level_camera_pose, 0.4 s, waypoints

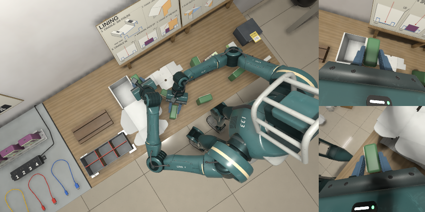R 82 1162 140, -11 73 -67, -99 0 16, 37. L -109 1030 271, -39 73 56, 82 0 57, 37. Base. Camera 1267, 0 99 14, 100 0 0
R520791285489573433401500516037 L473758318461573556582500557037 B500500500

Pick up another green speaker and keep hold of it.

R524763289484574434403500523000 L453757290441573534550501587000
